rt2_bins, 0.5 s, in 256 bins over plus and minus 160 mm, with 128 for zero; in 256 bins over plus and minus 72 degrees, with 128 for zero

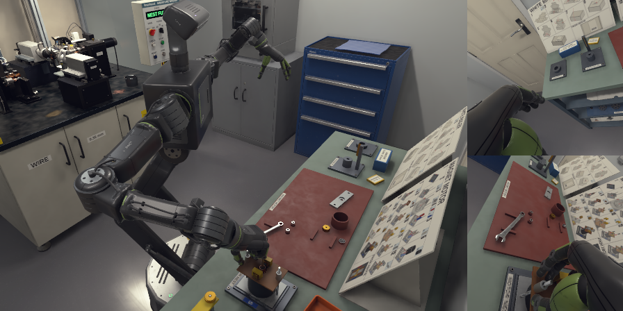R 317 -507 100, 1 4 -100, 74 68 4, 24, tips 15 27 124, 24 66 125, 6 67 125, -10 41 64, -22 40 56. L 332 302 306, 0 0 -100, -100 0 0, 96, tips 15 12 123, 21 -106 124, 4 -106 125, -13 -107 122, -28 -104 102. Base. Camera 376 -1083 775, -13 84 -53, 99 15 -1

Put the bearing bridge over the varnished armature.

0 128 129 155 128 128 128 189 128 128 128 128 128 128 128 128 128 128 128 129 128 128 130 128 128 128 128 128 128 0 128 128 128 128 128 128 128 128 128 128 128 128 128 128 128 128 128 128
